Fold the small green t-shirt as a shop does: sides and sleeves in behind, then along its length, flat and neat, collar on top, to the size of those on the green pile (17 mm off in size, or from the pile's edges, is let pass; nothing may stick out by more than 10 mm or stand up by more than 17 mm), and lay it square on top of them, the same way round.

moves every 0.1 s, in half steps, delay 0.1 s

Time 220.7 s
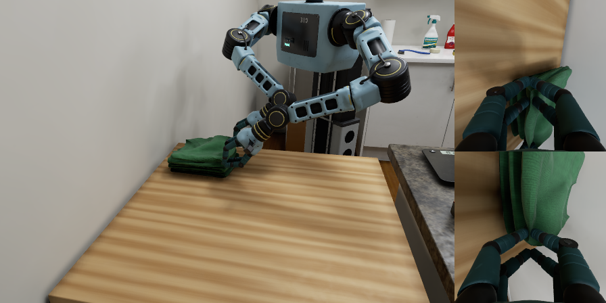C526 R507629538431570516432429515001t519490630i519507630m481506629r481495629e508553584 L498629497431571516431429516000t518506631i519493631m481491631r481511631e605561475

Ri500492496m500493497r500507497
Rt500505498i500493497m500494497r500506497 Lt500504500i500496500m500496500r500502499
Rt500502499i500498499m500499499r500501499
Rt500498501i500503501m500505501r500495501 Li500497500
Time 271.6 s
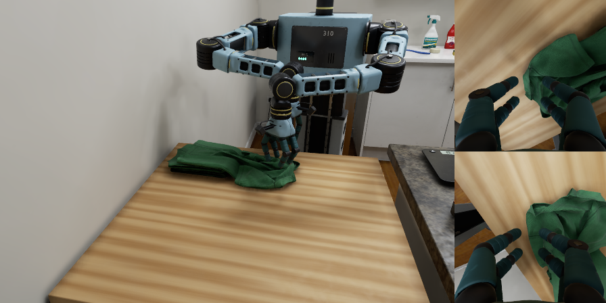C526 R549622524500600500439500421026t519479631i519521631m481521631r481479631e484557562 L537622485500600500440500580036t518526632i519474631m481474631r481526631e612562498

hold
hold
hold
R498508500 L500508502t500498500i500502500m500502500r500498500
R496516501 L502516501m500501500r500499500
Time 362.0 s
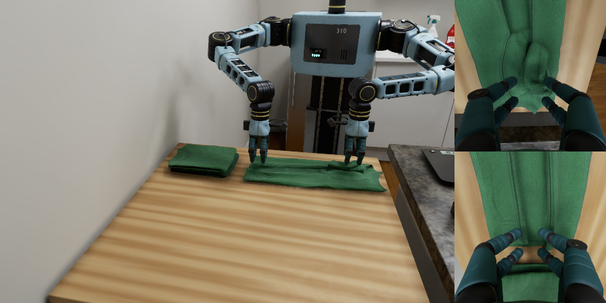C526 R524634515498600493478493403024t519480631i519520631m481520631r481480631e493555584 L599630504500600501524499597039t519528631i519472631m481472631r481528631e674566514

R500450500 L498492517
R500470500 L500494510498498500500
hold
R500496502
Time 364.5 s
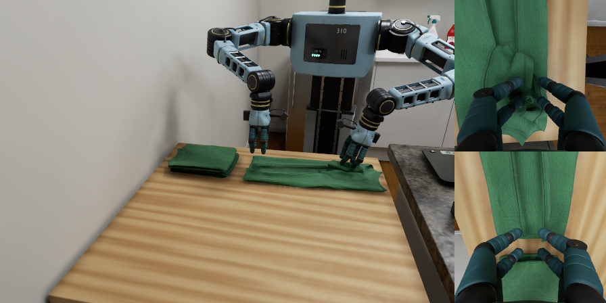C526 R524626514498600494478493403024t519480631i519520631m481520631r481480631e492551585 L599638510471595512523495597024t519520631i519480631m481480631r481520631e688569521

hold
L500502500t500499500i500503499m500504499r500497499
L500504498t500494498i500511496m500512496r500489496
L499504496t500496500i500503500m500504500r500496500
L499504496t500498500i500503500m500504499r500497500
L499502496t500494498i500509497m500510496r500491497
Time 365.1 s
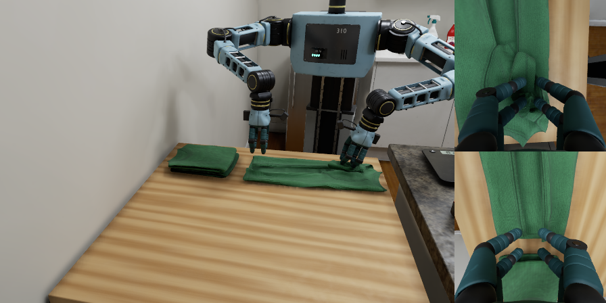C526 R524626514498600494478493403024t519480631i519520631m481520631r481480631e492551585 L598638510471595512523495597015t519516630i519485630m481486630r481514630e687570521

L499500496t500497501i500502501m500502501r500498501
L499498496
L499498496t500499502i500499503m500499503r500501503
Li500499501m500499501r500501501
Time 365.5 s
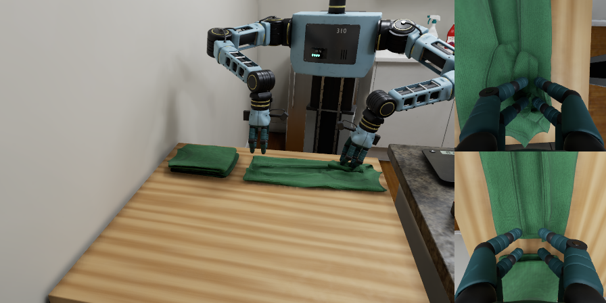C526 R524626514498600494478493403024t519480631i519520631m481520631r481480631e492551585 L598638509471595512523495597009t519513631i519488630m481489630r481512630e687570520

L500498498t500493497i500511496m500510496r500489496
Lt500485493i500522489m500521489r500478489
Lt500482491i500527485m500526485r500474485
Li500521488r500476486
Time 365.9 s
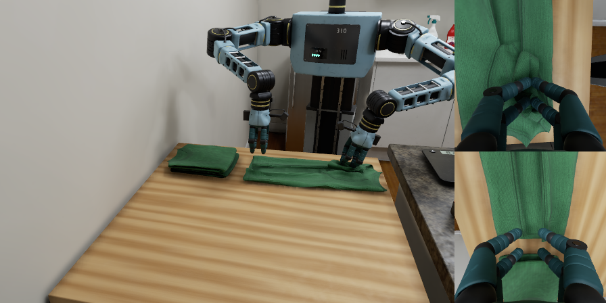C526 R524626514498600494478493403024t519480631i519520631m481520631r481480631e492551585 L598638508471595512523495597000t519507628i519496628m481493629r481508629e687570520

Li500520488
L500500502
Lt500501503i500499503m500496502r500504502
hold
Lt500499502
Lt500495500i500504501
Lt500494499i500505500
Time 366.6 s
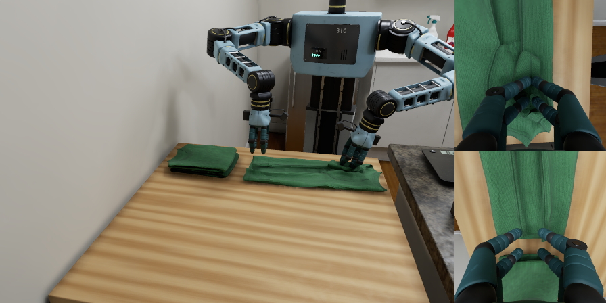C526 R524626514498600494478493403024t519480631i519520631m481520631r481480631e492551585 L598638508471595512523495597000t519508632i519494631m481490631r481511631e687570520

Lt500494499i500506499
Lt500495498i500507497m500504499r500495498
Lt500488494i500519490m500516493r500484493
Lt500481489i500528482m500525486r500474486
Lt500479488i500531479m500526484r500473484
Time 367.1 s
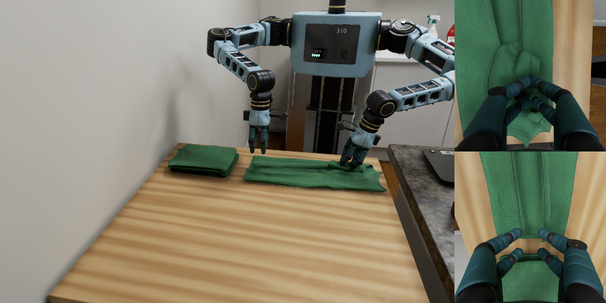C526 R524626514498600494478493403024t519480631i519520631m481520631r481480631e492551585 L598638508471595512523495597000t519505631i519495632m481493630r481508630e687570520

Lt500480488
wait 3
L500494502
L500488500
L500480498
L499476496t500481489
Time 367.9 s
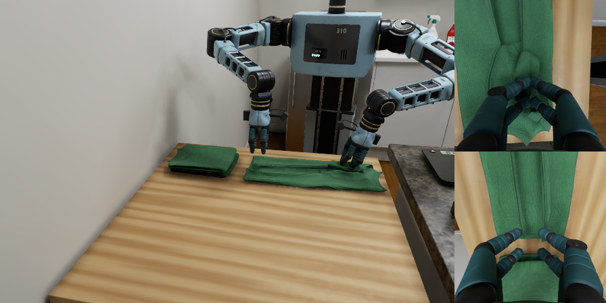C526 R524626514498600494478493403024t519480631i519520631m481520631r481480631e492551585 L598637508471595512523495597000t519504631i519495632m481493630r481508630e687569520

L499472494
L498470490
L497470488
L495472485
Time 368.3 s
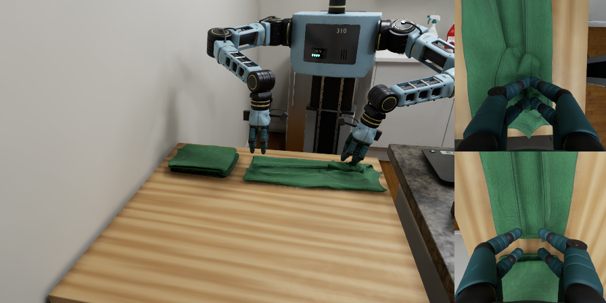C526 R524626514498600494478493403024t519480631i519520631m481520631r481480631e492551585 L598633506471595512523495597000t519505631i519495632m481493630r481507630e687568520

L494474483
L494476481
L496478482
L496482482
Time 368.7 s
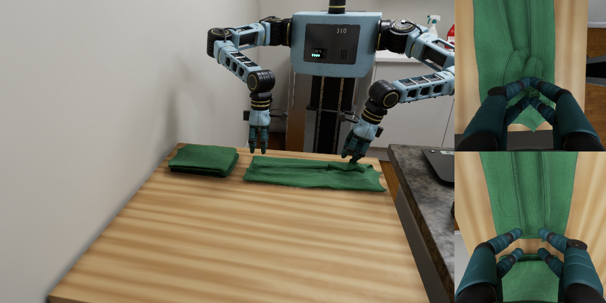C526 R524626514498600494478493403024t519480631i519520631m481520631r481480631e492551585 L597629503471595512523494597000t519505631i519495632m481493630r481507630e686567519

L497486488
hold
hold
hold
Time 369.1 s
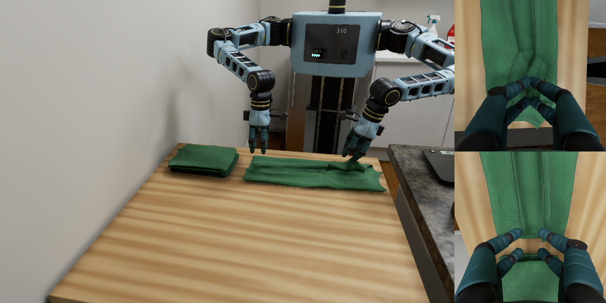C526 R524626514498600494478493403024t519480631i519520631m481520631r481480631e492551585 L597627501471595512523495597000t519505631i519495632m481493630r481507630e685566518

L499500496502502500500
L498500490
L494500483503504497500
L493502479503504497500
L490504476505506495500
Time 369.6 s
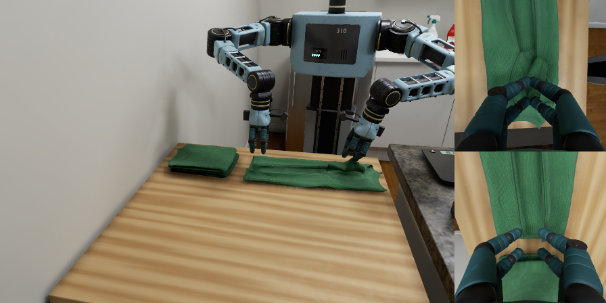C526 R524626514498600494478493403024t519480631i519520631m481520631r481480631e492551585 L596627499472595514524493597000t519505631i519495632m481493630r481507630e683567517

L490506476505506495500
L490506474507506494500
L490508476507506494500
L492512475507506494500
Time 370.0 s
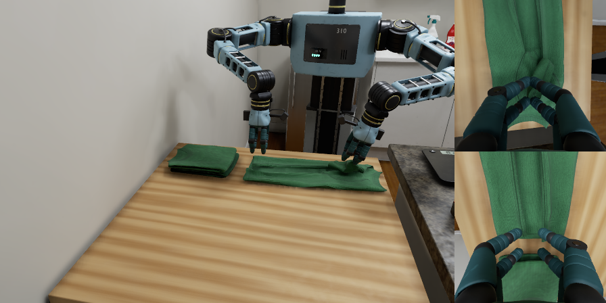C526 R524626514498600494478493403024t519480631i519520631m481520631r481480631e492551585 L595629495475595518527489596000t519505631i519495632m481493630r481507630e678567515

L493516477505506495500
L492518481505506495500
L493518485505506495500
L495518487
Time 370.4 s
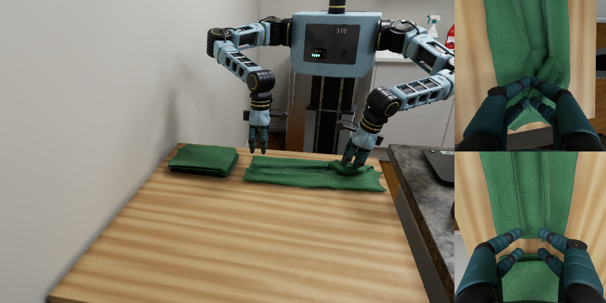C526 R524626514498600494478493403024t519480631i519520631m481520631r481480631e492551585 L593631491479595523530484594000t519505631i519495632m481493630r481507630e672569514

L495516489503504497500
hold
L500506498
hold
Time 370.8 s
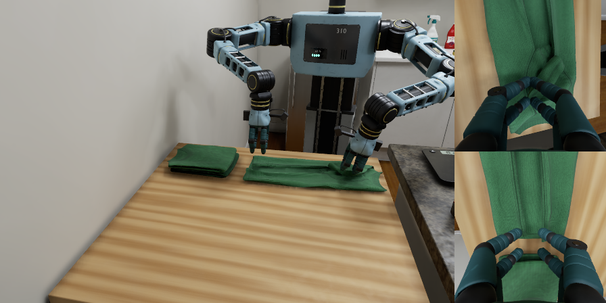C526 R524626514498600494478493403024t519480631i519520631m481520631r481480631e492551585 L593634490481595525532482593000t519505631i519495632m481493630r481507630e669569513

hold
hold
L498502502496502499500
L498506502491504496500
L497510505486506493500
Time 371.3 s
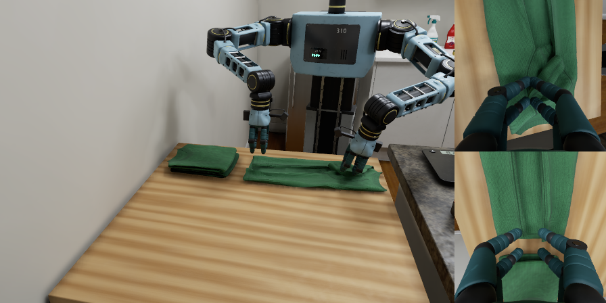C526 R524626514498600494478493403024t519480631i519520631m481520631r481480631e492551585 L593634489481595524532482593000t519505631i519495632m481493630r481507630e669570513

L497512505484508491500
L495514507482510492500
L495514505481510490500
L497514505484508491500
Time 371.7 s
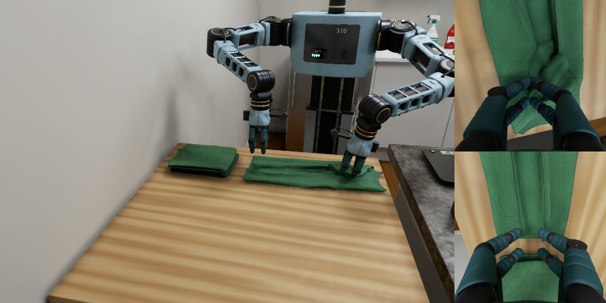C526 R524626514498600494478493403024t519480631i519520631m481520631r481480631e492551585 L592637490487598517536489593000t519505631i519495632m481493630r481507630e668569513

L497512505486506491500i500530480r500475485
L498508500490504494500t500487493i500522487m500519490r500482490
L498504498t500498497i500506495m500506497r500494497
L497500497t500510500i500491499m500493501r500507501
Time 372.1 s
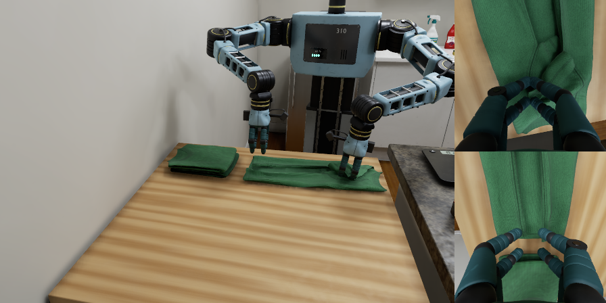C526 R524626514498600494478493403024t519480631i519520631m481520631r481480631e492551585 L592639490492599510539494592000t519505631i519495632m481493630r481507630e666569513

L497500497t500507500i500493499m500495501r500505501
L499500494t500511501i500488500m500487501r500512501
L499500494t500506500i500493500m500493500r500507500
L499498494t500507500i500492500m500492500r500508500
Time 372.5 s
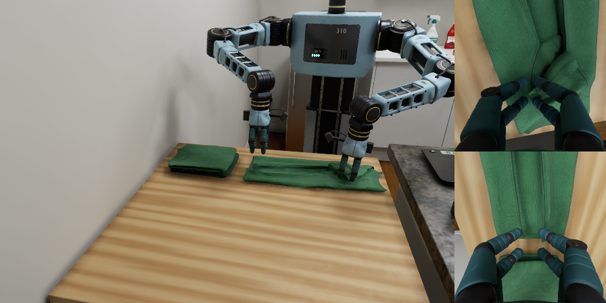C526 R524626514498600494478493403024t519480631i519520631m481520631r481480631e492551585 L591639489492599510539494592012t519515631i519486631m481485631r481514631e665569513

L497498497r500504500
hold
L500498500
hold
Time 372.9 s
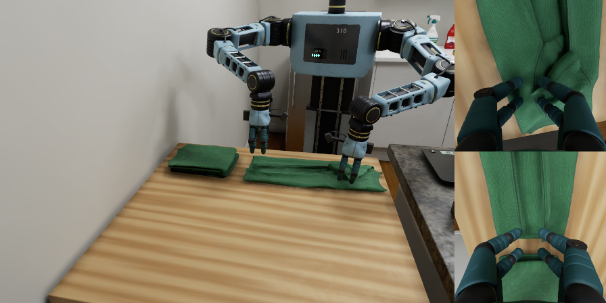C526 R524626514498600494478493403024t519480631i519520631m481520631r481480631e492551585 L591639488492599510539494592023t519520631i519480631m481480631r481520631e664569513

hold
L497498497
L493496489
L491494488
L489490488
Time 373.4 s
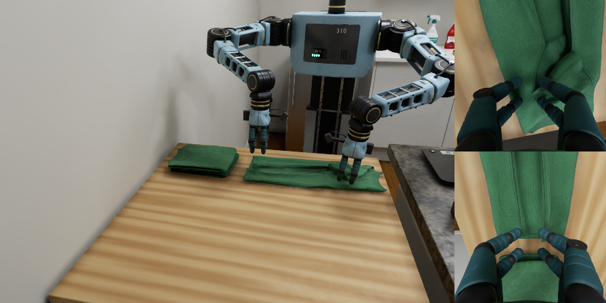C526 R524626514498600494478493403024t519480631i519520631m481520631r481480631e492551585 L590638486492599510539494592024t519520631i519480631m481480631r481520631e663569512

L492486494
L495482497498502500500
L496478501496508501500
L497474503496518499500
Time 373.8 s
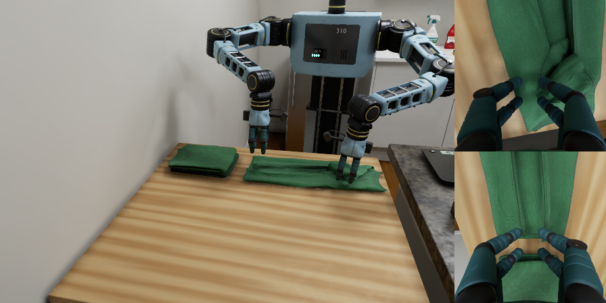C526 R524626514498600494478493403024t519480631i519520631m481520631r481480631e492551585 L589636485492599509540495591024t519520631i519480631m481480631r481520631e662568512

L497470505495524497500
L497470507495528497500
L499472506493528497500
L500478510493528497500
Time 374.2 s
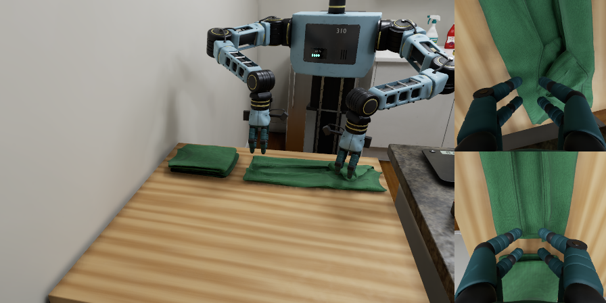C526 R524626514498600494478493403024t519480631i519520631m481520631r481480631e492551585 L588632486494600507552497585024t519520631i519480631m481480631r481520631e662566511

L501482514495528497500
L502484518495528497500
L504484526495530497500
L507486531493530497500
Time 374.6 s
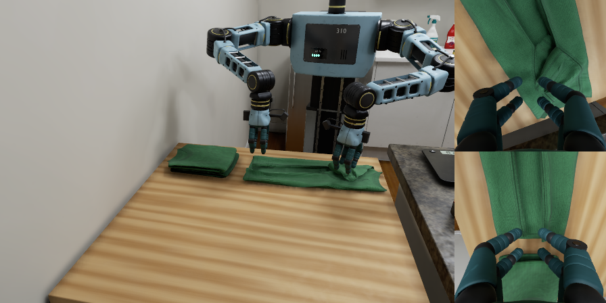C526 R524626514498600494478493403024t519480631i519520631m481520631r481480631e492551585 L588629487496600505564498577024t519520631i519480631m481480631r481520631e662565511

L508488537493530497500
L509490541495528497500
L508492545495528497500
L510494545495526497500
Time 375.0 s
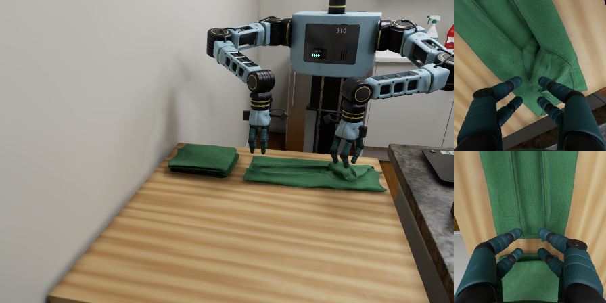C526 R524626514498600494478493403024t519480631i519520631m481520631r481480631e492551585 L590627494499600502577500564024t519520631i519480631m481480631r481520631e665564511

L508496533497520497500
hold
hold
hold
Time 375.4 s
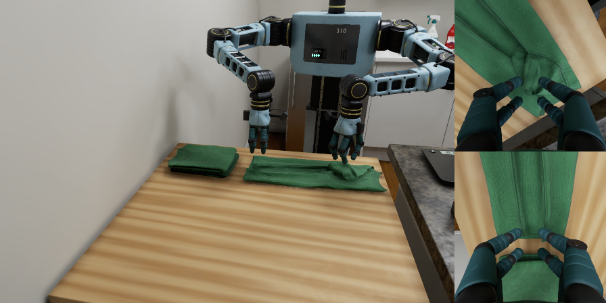C526 R524626515498600494478493403024t519480631i519520631m481520631r481480631e492551585 L591627498500600500582500557024t519520631i519480631m481480631r481520631e666564511

hold
L497502507497502505500t500503500i500497500m500497500r500503500
L494502512492502510500t500506500i500494500m500494500r500506500
L491506516491504512500r500506500
L491506516489504515500t500505500i500495500m500495500r500506500
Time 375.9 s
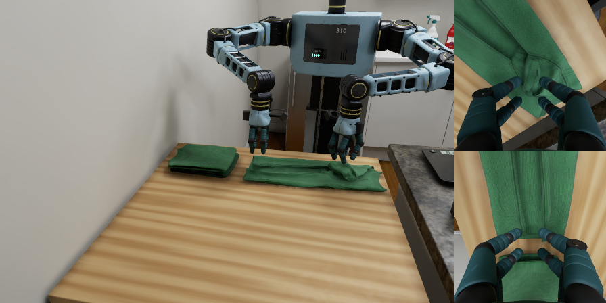C526 R524626514498600494478493403024t519480631i519520631m481520631r481480631e492551585 L590627498497600498582503557030t519524631i519477631m481477631r481523631e667564511

L493508516491504514500t500504500i500495500m500495500r500505500
L493510514491504516500t500505500i500494500m500495500r500506500
L494512512491504514500t500505500i500494500m500495500r500505500
L496512511489506515500i500496500m500496500
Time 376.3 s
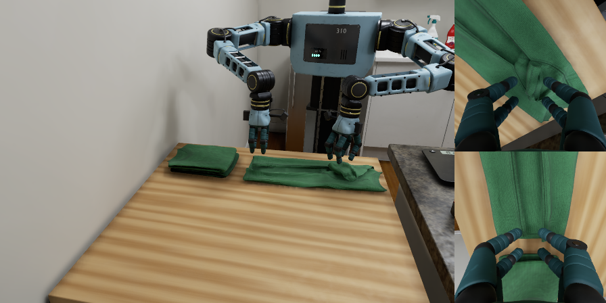C526 R524626514499600494478493403024t519480631i519520631m481520631r481480631e492551585 L588629500489599493583513554042t519529631i519471631m481471631r481529631e670565512

L498512509489506515500
L499514506491504514500
L499514504494504512500
L501516504
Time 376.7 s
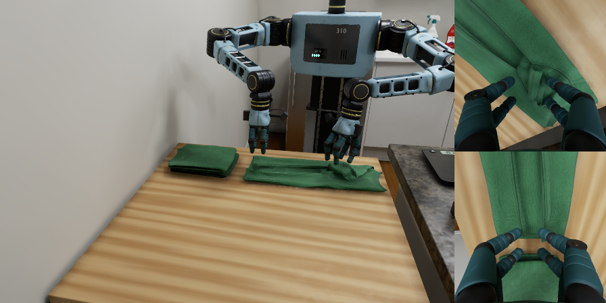C526 R524626514499600494478493403024t519480631i519520631m481520631r481480631e492551585 L587631501481598488583522551047t519532631i519468631m481468631r481531631e674566514

L500518502
L500522502
L500524502
L500522502
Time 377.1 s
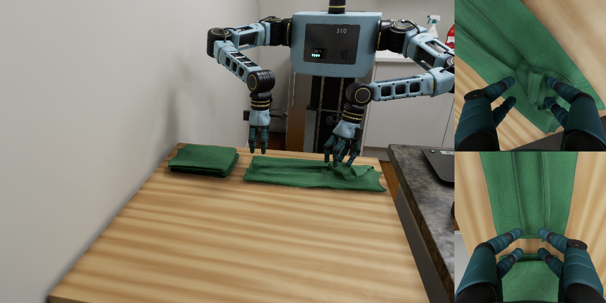C526 R524626514498600494478493403024t519480631i519520631m481520631r481480631e492551585 L587634501479597488583524550047t519532631i519468631m481468631r481531631e674568514

L496516501
L491508498
L486504493
L484500491
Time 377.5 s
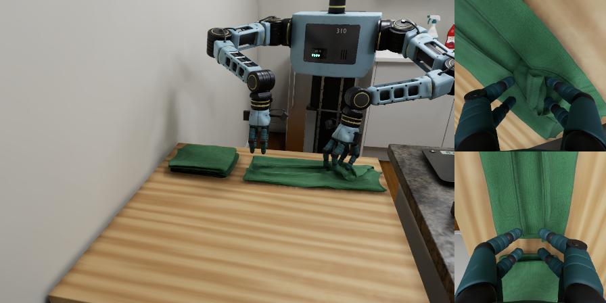C526 R524626514498600494478493403024t519480631i519520631m481520631r481480631e492551585 L587637501479597488583524550047t519532631i519468631m481468631r481531631e673569514

L482498492
L481498490
L481498490
L481498490
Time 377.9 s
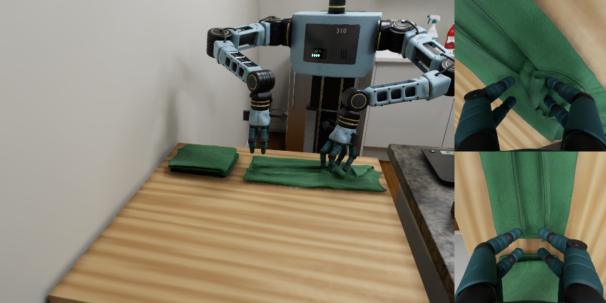C526 R524626514498600494478493403024t519480631i519520631m481520631r481480631e492551585 L584637499479597488583524550047t519532631i519468631m481468631r481531631e670569513

L479498488
L479496488
L479496488
L479496488
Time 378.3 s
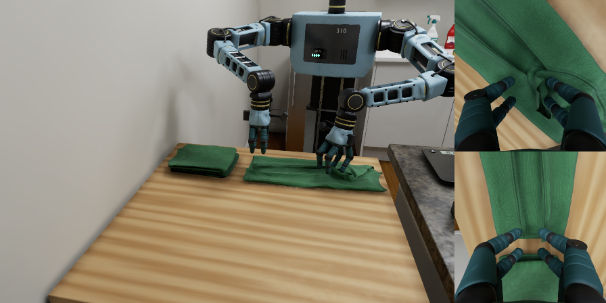C526 R524626514498600494478493403024t519480631i519520631m481520631r481480631e492551585 L580637497479597488583524550047t519532631i519468631m481468631r481531631e666569513

L479498488
L478498486
L477498487
L477498487
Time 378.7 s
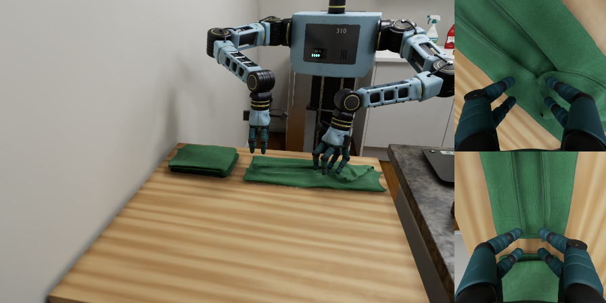C526 R524626514498600494478493403024t519480631i519520631m481520631r481480631e492551585 L577637495479597488583524550047t519532631i519468631m481468631r481531631e662569512

L477498489
L479498488
L481496490
L481494490
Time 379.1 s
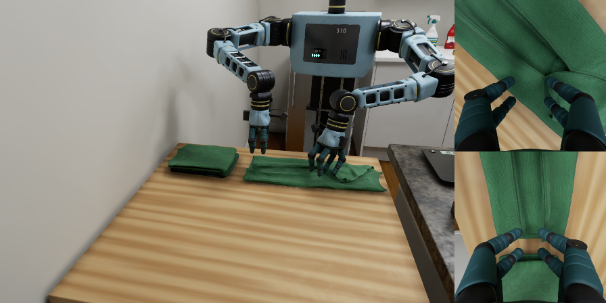C526 R524626514498600494478493403024t519480631i519520631m481520631r481480631e492551585 L573637493479597488583524550047t519532631i519468631m481468631r481531631e658569512

L482486492
L484480491
L486474493
L490468494
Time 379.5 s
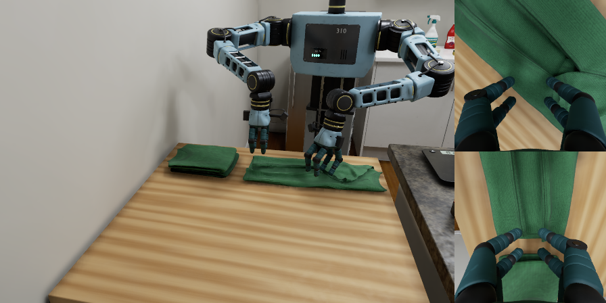C526 R524626514498600494478493403024t519480631i519520631m481520631r481480631e492551585 L570635491479597488583524550047t519532631i519468631m481468631r481531631e656569512

L493464495
L495460497
L496456499
L498454500
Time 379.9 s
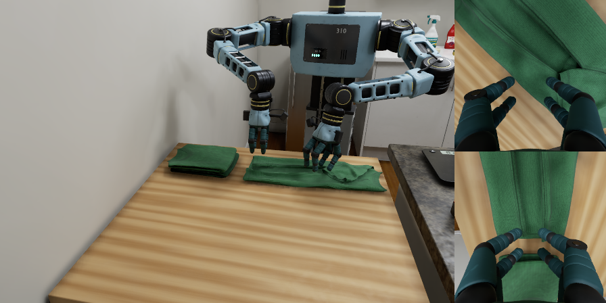C526 R524626514498600494478493403024t519480631i519520631m481520631r481480631e492551585 L568629490479597488583524550047t519532631i519468631m481468631r481531631e655566511

L498464502
L500480502
hold
hold
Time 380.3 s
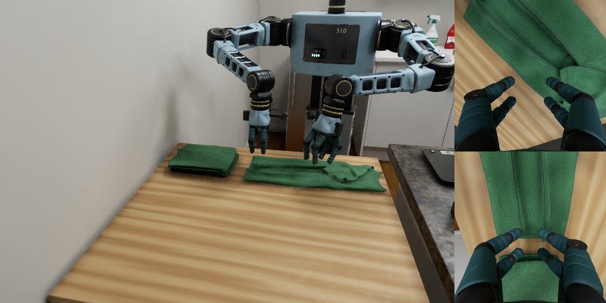C526 R524626515498600494478493403024t519480631i519520631m481520631r481480631e492551585 L568624490479597488583524550047t519532631i519468631m481468631r481531631e655565510

hold
hold
R500496508500518498500 L500496500500490500500t500499500i500501500m500501500
R500494516500536498500 L500494500502482502500r500499500
R499490521499552496500 L498492498506474501500t500496499i500506499m500506499r500494499
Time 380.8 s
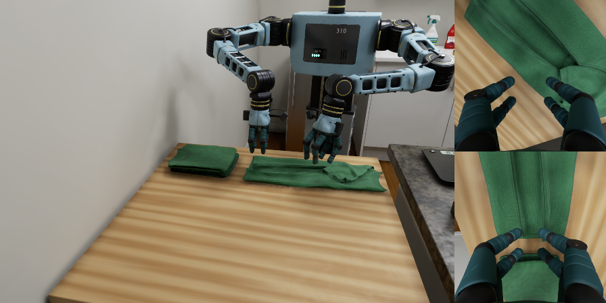C526 R524626515499600494474494404024t519480631i519520631m481520631r481480631e492551585 L568624490479597487582524552047t519531631i519469631m481468631r481531631e655564510

R501490522499562496500 L496492499508470500500t500499500i500501500m500501500r500499500
R499490523499570496500 L496494499508466500500t500496499i500506499m500506499r500494499
R499492523501576496500 L495494497509462502500t500500501i500501500m500501500r500499500
R499492521501582496500 L493494497509460502500i500499500m500500501r500501500
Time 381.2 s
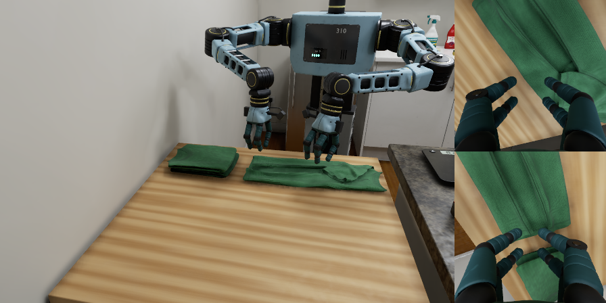C526 R523624519499600494439494421024t519480631i519520631m481520631r481480631e490551588 L567623489481598488570521568039t519528631i519473630m481473630r481527630e653564510

R501492520501586494500 L494492499511456502500t500500501i500499501m500499501r500501501
R501492520499592494500 L492492500511454502500
R501492520499596494500 L492494500511452502500t500498499i500501500m500502499r500499500
R498492519501602496500 L492494500510450500500t500499500i500501500m500501500r500499500
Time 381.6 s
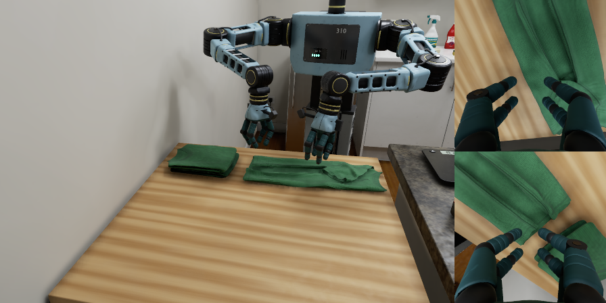C526 R523624521499600494412496454024t519480631i519520631m481520631r481480631e488551590 L566622489483598490554518582040t519528632i519472631m481472631r481528631e651565511

R500492518501604494500e497496505 L490494500510448500500
R500494516501608494500 L490494500510448500500
R501494514501610494500 L490494500511446502500t500499500i500501500m500501500r500499500
R501496514501612496500 L490496500510444500500
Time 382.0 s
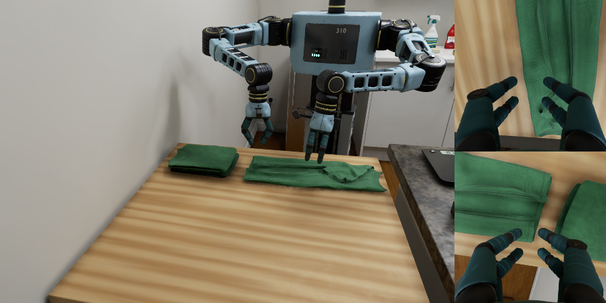C526 R523622524499600495401500517024t519480631i519520631m481520631r481480631e487551592 L564621488486599491524512596039t519527631i519473631m481473631r481527631e646565511

R501496512501614496500 L490496500510444500500
R501496512501616496500 L488498501508442500500t500495499i500506499m500507499r500494499
R500498510501618496500 L488498501508442500500t500499500i500501500m500501500r500499500
R500498510501618496500 L488498503508442500500t500496499i500506499m500506499r500494499
